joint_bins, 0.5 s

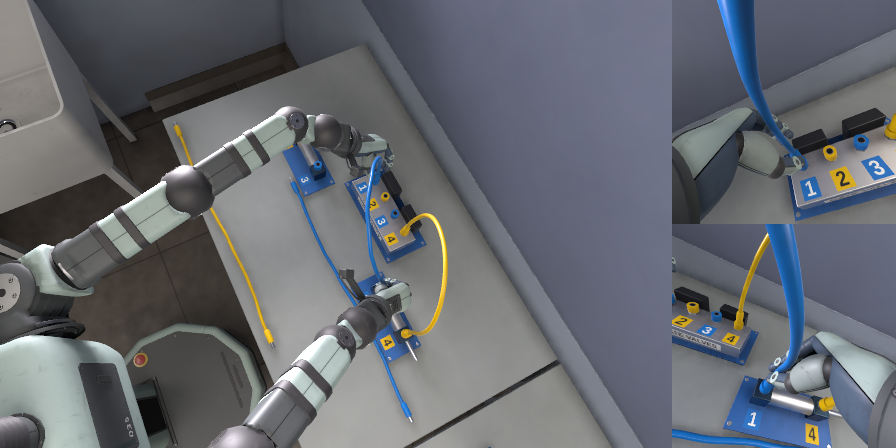R joints 127 -11 18 80 9 -3 35, 651 7 106, 10 41 -91, 97 -24 0, 1, tips 14 30 105, 20 41 105, 5 45 107, -8 35 52. L joints 100 8 -29 24 -41 -21 55, 755 250 108, 10 -40 -91, -97 -25 0, 26, tips 13 -20 105, 20 -58 105, 5 -59 106, -8 -34 55. Torso joints 658. Base. Camera 447 -77 1009, 17 26 -95, 91 -42 5

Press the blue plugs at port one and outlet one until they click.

128 128 128 129 128 128 128 0 129 132 127 127 127 128 128 126 128 128 128 128 126 129 130 124 129 125 128 83 128 128 128 128 128 128 128 128 128 128 128 128 128 128 128 128
